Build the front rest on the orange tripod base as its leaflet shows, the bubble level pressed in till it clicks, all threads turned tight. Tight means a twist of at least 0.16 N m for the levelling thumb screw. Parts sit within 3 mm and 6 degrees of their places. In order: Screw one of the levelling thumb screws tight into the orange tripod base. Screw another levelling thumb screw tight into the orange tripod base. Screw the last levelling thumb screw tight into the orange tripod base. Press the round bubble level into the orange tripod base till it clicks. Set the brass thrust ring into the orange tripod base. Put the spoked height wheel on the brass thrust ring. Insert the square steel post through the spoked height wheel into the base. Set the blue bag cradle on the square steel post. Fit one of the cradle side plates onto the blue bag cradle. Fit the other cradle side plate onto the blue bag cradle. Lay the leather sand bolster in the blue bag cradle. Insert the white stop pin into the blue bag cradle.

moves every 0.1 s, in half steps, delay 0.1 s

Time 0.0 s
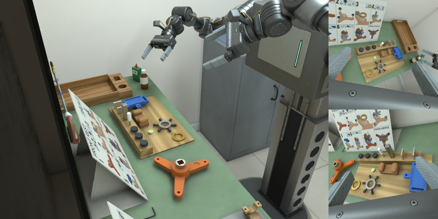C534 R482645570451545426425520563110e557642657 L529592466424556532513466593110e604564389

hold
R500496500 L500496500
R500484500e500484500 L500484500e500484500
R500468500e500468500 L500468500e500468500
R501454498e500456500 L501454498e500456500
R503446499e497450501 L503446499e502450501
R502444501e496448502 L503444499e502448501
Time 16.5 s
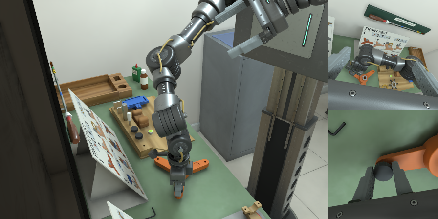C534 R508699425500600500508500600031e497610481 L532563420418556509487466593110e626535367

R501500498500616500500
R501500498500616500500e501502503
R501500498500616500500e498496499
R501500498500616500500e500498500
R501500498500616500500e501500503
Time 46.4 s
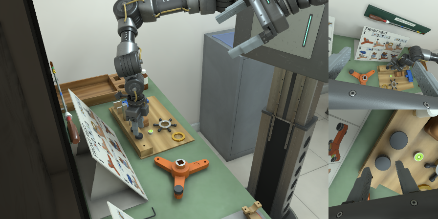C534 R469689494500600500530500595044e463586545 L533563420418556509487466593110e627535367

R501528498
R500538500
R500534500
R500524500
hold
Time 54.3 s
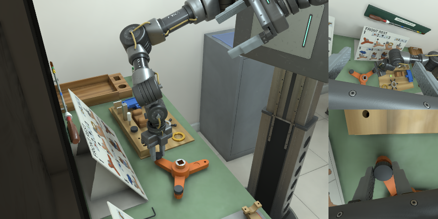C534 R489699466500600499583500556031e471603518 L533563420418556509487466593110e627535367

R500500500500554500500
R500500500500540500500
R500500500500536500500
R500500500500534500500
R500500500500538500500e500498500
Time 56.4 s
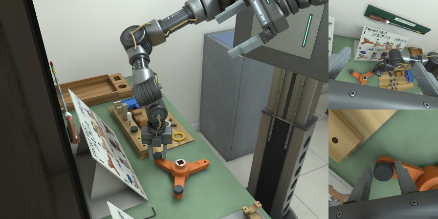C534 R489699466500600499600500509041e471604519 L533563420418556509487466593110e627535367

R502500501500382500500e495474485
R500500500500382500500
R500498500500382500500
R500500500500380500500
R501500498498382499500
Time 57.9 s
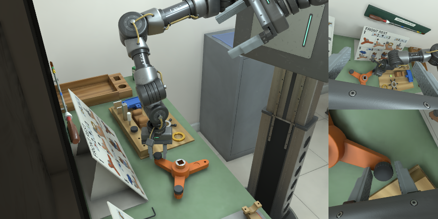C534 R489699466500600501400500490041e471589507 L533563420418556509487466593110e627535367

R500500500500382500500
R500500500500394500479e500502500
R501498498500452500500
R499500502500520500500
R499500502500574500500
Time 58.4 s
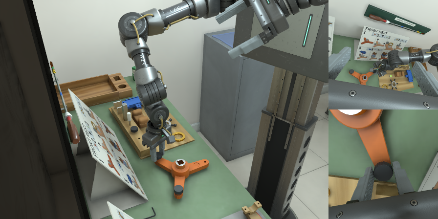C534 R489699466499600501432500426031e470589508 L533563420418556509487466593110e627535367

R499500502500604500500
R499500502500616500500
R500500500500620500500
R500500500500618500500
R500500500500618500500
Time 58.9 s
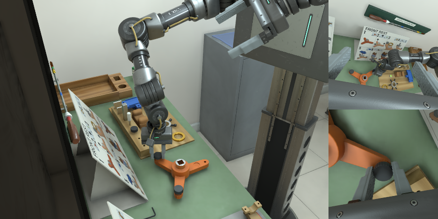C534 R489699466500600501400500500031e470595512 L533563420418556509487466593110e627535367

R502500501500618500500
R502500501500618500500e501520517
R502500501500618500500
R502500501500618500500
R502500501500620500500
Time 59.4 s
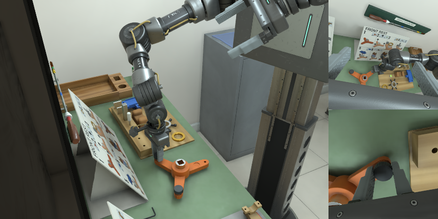C534 R489699466501600500459500591031e471601516 L532563420418556509487466593110e627535367

R500500500500618500500
R500500500500618500500e505518510
R500500500500618500500
R500500500500618500500e503512507
R500500500500618500500e500504500
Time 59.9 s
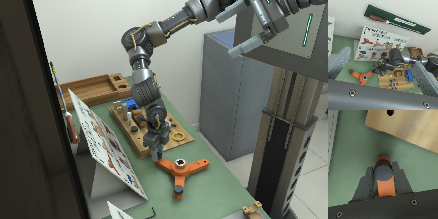C534 R489699466501600499558500581031e472607520 L533563420418556509487466593110e627534367

R500500500500618500500e499500497
R500500500500618500500e500496496
R500500500500618500500
R500500500500620500500e500498496
R500500500500618500500
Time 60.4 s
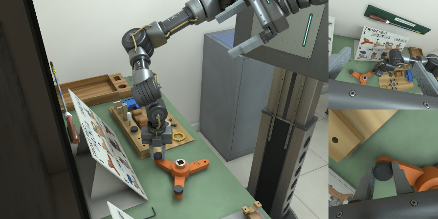C534 R489699466500600499600500500031e472607520 L533563420418556509487466593110e627534367

R500500500500610500500e504506498
R498500499500572500500
R498500499500530500500
hold
hold
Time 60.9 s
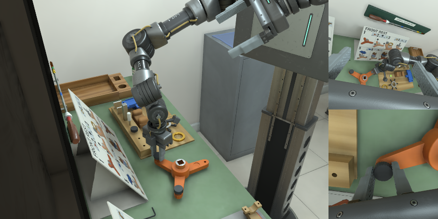C534 R489699466499600499574500433031e473608520 L533563420418556509487466593110e627534367

R498500499500476500510
R498500499500448500500
R498500499500418500500
R500500500500396500500
R502500501500384500500e493476488
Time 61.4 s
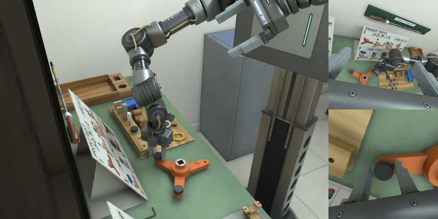C534 R489700466500600499595500468041e472607520 L533563420418556509487466593110e627535367

R502500501500382500500
R500500500500382500500
R502500501500382500500
R500498500499384502500
R500500500500382500500e496476483
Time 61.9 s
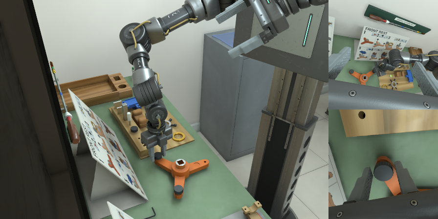C534 R489700466500600499581500558041e471602517 L533563420418556509487466593110e627535367

R500500500500382500500
R500500500500380500500
R502498501500382500500e498474480
R500498500500382500500
R500500500500384500500
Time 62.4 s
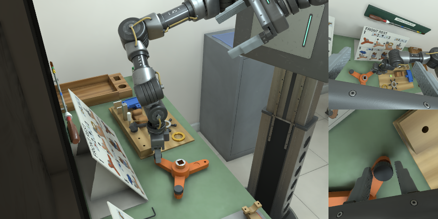C534 R489700466501600500480500598041e470596513 L533563420418556509487466593110e627535367

R502500501500382500500
R500500500500382500500e502472478
R500498500500382500500
R500498500500382500500e502488489
R500500500500382500500e500500500
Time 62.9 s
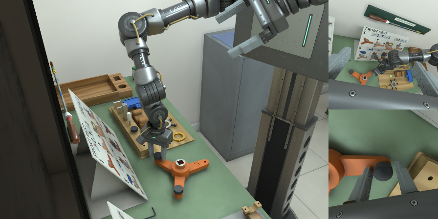C534 R489700466501600501405500532041e470589508 L533563420418556509487466593110e627535367

R499500502500382500500e500500500
R499500502500382500500e500500500
R500500500500382500500e500498500
R500500500500394500479e498506506
R500500500500450500500
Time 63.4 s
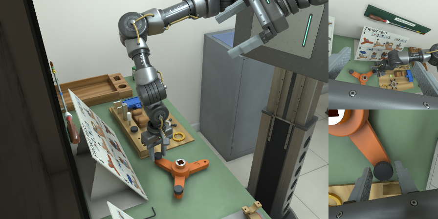C534 R489700467499600501425500434041e471589507 L532563420418556509487466593110e627535367

R500500500500520500500
R500500500500576500500
R500500500500604500500
R500500500500616500500
R500500500500618500500
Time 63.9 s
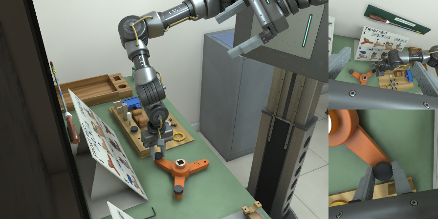C534 R489700466500600501409500459030e470593510 L533563420418556509487466593110e627535367

R500500500500618500500
R500500500500618500500
R500500500500618500500
R500500500500618500500
R500500500500618500500
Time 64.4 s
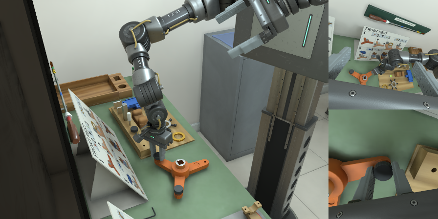C534 R489700466501600501426500567030e471600515 L533563420418556509487466593110e627535367

R500500500500616500500e503518514
R500500500500618500500
R500500500500620500500
R500500500499618502500
R500500500500616500500
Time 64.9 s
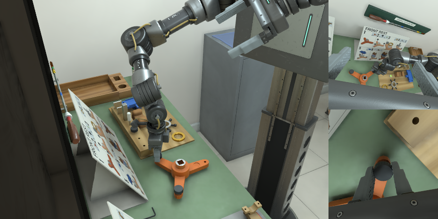C534 R489700466501600500521500598030e472605519 L533563420418556509487466593110e627535367

R500500500500618500500e501502503
R500500500500618500500
R500500500500618500500e499496497
R500500500500618500500e498498499
R500500500500620500500e499500497
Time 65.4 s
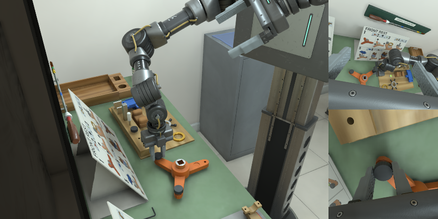C534 R489700466500600499595500532030e473608520 L533563420418556509487466593110e627535367

R500500500500620500500e499498497
R500500500500618500500
R500500500500610500500e500498496
R500500500500572500500
R500500500500528500500
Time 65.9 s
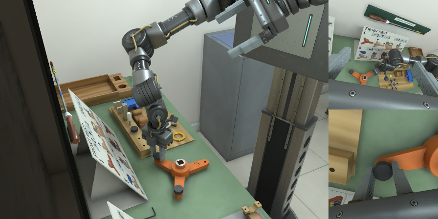C534 R489700466499600499578500437030e473608520 L533563420418556509487466593110e627535367

hold
hold
R500500500500476500511
R500500500500450500500e497488493
R500500500500420500500
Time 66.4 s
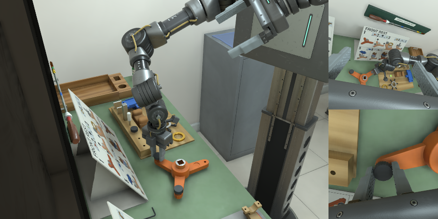C534 R489700466499600499578500437030e472607520 L533563420418556509487466593110e627535367

R500500500500396500500
R500500500500384500500e493476488
R500500500500382500500
R502500501500380500500
R502500501500382500500
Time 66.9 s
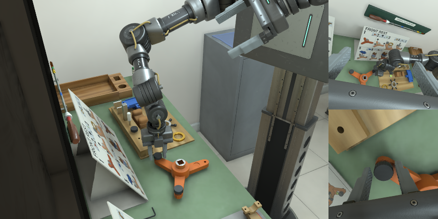C534 R489700466500600499595500530041e471602517 L533563420418556509487466593110e627535367

R500498500500382500500e496472483
R500500500500382500500
R500498500500382500500
R502500501500382500500
R500500500500382500500e499472483
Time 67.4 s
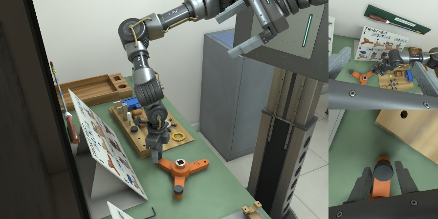C534 R489700466501600500521500598041e470596514 L533563420418556509487466593110e627535367

R500500500500382500500
R500498500500382500500
R500498500498382499500
R500500500498382499500e501488491
R500500500500382500500
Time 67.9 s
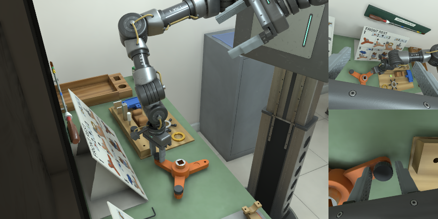C534 R489700466501600500434500575041e470590509 L533563420418556509487466593110e627535367

R502500501500382500500e502496494
R500498500500382500500e500502500
R499500502500382500500e498506506
R499500502500382500500e500506504
R500500500500384500500
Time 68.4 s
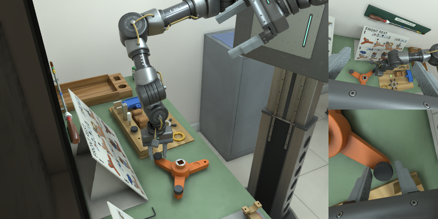C534 R489700466500600501402501480041e471589508 L533563420418556509487466593110e627535367

R500500500500392500479e500500500
R500500500500450500500
R500500500500520500500
R500500500500576500500
R500500500500604500500
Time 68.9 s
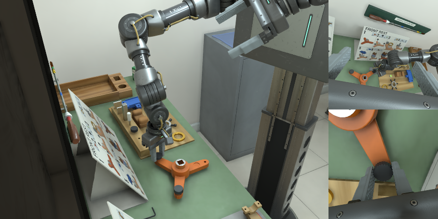C534 R489700466500600501424501435031e471590508 L533563420418556509487466593110e627535367

R500500500500616500500
R500500500500618500500
R500500500500618500500
R500500500500618500500
R500500500500620500500
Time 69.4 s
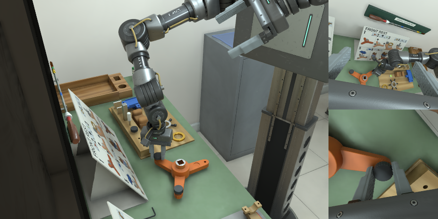C534 R489700466501600501405501530031e470597513 L533563420418556509487466593110e627535367

R500500500500618500500
R500500500500616500500
R500500500500618500500
R500500500500620500500e504516509
R500500500500618500500
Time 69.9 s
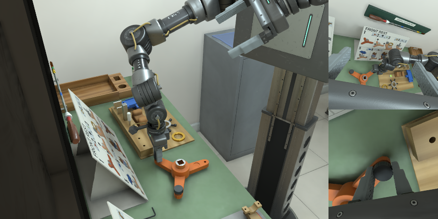C534 R489700466501600500479501598031e471604518 L533563420418556509487466593110e627535367

R500500500500618500500
R500500500500618500500
R500500500500618500500e504512505
R500500500500618500500e501502498
R500500500500618500500e500498496
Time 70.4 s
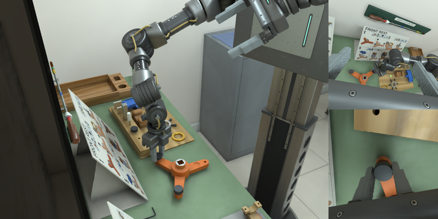C534 R489700466500600499574501567031e472608521 L533563420418556509487466593110e627535367

R500500500500618500500e499498497
R500500500500618500500
R500500500500620500500e500498496
R500500500500620500500
R500500500500612500500e499494494
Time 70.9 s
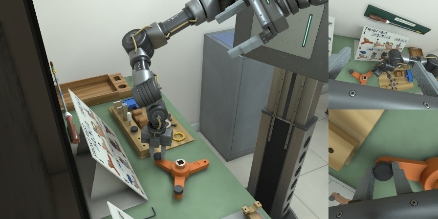C534 R489700466499600499595501469031e473608520 L533563420418556509487466593110e627535367

R500500500500572500500
hold
hold
hold
R500500500500478500510
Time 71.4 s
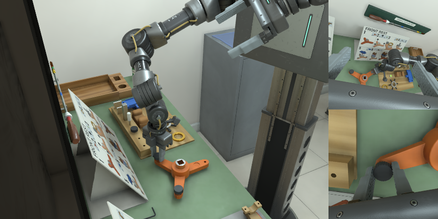C534 R489700466499600500574501433031e473608520 L533563420418556509487466593110e627535367

R500500500500450500500e494482494
R500500500500418500500
R500500500500396500500
R500500500500386500500
R500498500500382500500
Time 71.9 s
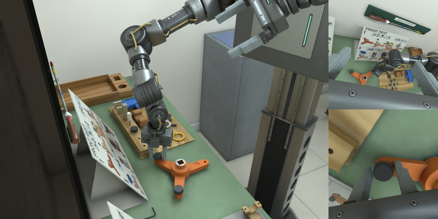C534 R489700466499600499599500489041e472604518 L533563420418556509487466593110e627535367

R502500501500382500500e495474485
R500500500500382500500
R500500500500382500500
R500500500500382500500
R500498500500382500500
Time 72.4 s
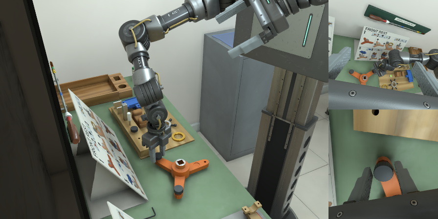C534 R489700466501600499559500581041e470599515 L533563420418556509487466593110e627535367

R502498501500382500500e498472480
R502498501500382500500
R500500500500382500500
R500500500500382500500
R500500500499382502500
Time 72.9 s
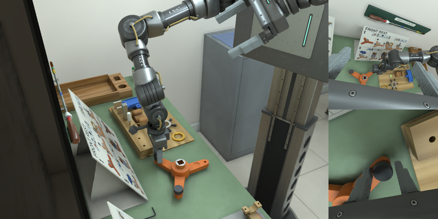C534 R489700466501600500460500592041e470593511 L533563420418556509487466593110e627535367

R502500501500382500500e501488491
R500498500500384500500
R499500502500382500500e502496494
R500500500500382500500e501502498
R500500500500382500500e500500500
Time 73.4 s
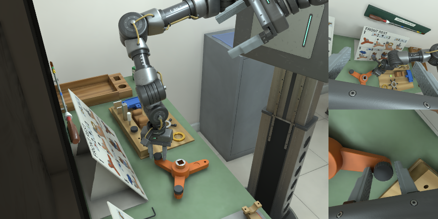C534 R489700467500600501401500511041e471589507 L533563420418556509487466593110e627535367

R500500500500382500500e500504504
R500500500500382500500
R499500502500394500479e498504506
R500498500500452500500
R500500500500520500500
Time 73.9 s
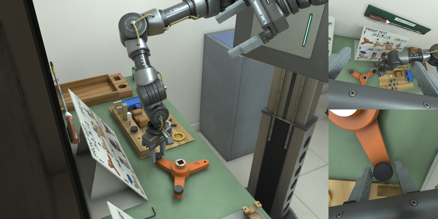C534 R489700466499600501434500424041e471590507 L533563420418556509487466593110e627535367

R500500500500574500500
R500500500500604500500
R500500500500616500500
R500500500500618500500
R500502500500618500500
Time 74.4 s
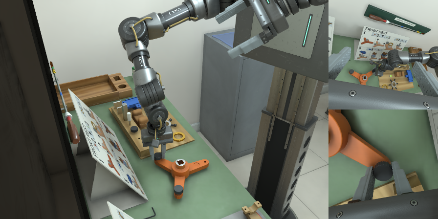C534 R489700466500600501401500489031e470595511 L533563420418556509487466593110e627535367

R500502500500618500500
R500502500500620500500
R500502500500618500500
R500502500500616500500e503520514
R500502500500618500500
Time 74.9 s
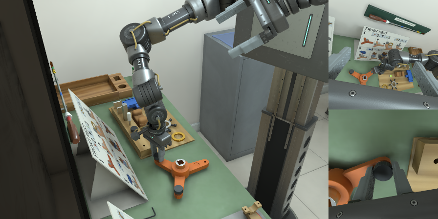C534 R489700466501600500441500581031e471601516 L533563420418556509487466593110e627535367

R500502500500620500500
R500502500500618500500
R500502500500618500500
R500502500500618500500
R500502500500618500500e502508504
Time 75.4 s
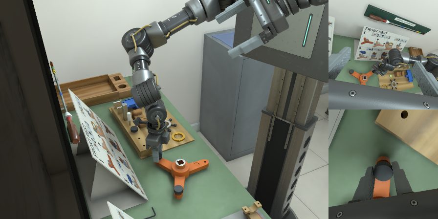C534 R489700466501600499540500591031e472607520 L533563420418556509487466593110e627535367

R500502500500618500500e498498499
R500502500500618500500
R500502500500618500500e501500498
R500502500500618500500e500496496
R500502500500620500500e499492494
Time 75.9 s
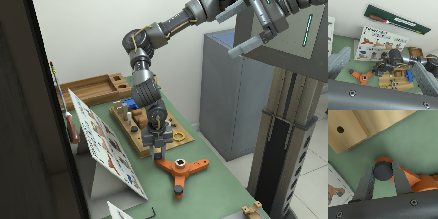C534 R489700466500600499599500511031e473609521 L533563420418556509487466593110e627535367

R500502500500620500500
R500502500500610500500e500498496
R500502500500572500500
hold
hold
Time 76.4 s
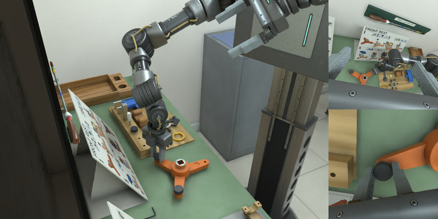C534 R489700466499600500574500433031e473608520 L533563420418556509487466593110e627535367

R500502500500500500500
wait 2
R500502500500476500510
R500502500500450500500
R500502500500420500500e494482491
R500500500500400500500
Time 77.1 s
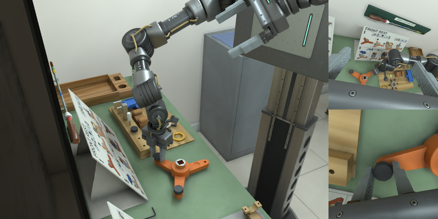C534 R489701466499600499584500445040e473607519 L533563420418556509487466593110e627535367

R500498500500390500500
R500498500500388500500
R502498501500390500500e496478488
R500498500500390500500
R500500500500390500500
